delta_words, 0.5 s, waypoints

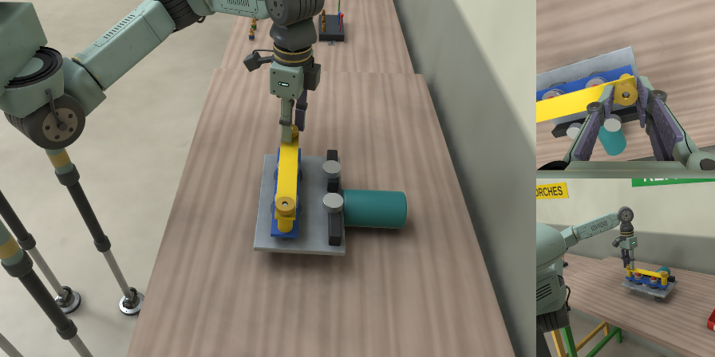R 35 518 654, 0 100 0, 35 0 94, 30. Base. Camera 670, -1 71 71, 100 1 0

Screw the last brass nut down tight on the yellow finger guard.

R right 0 ccw 42 open 15 B500500500
